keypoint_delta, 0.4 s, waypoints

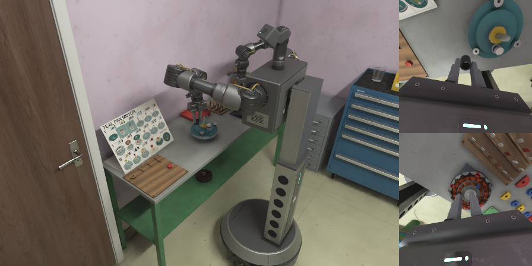R 286 937 1962, 0 100 -1, -18 1 98, 19. L -15 948 1588, 0 100 0, 89 0 45, 24. Base. Camera 1121, 0 55 84, 100 0 0

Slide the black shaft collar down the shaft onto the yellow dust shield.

R500500499 L542487592496501499503501504 B500500500
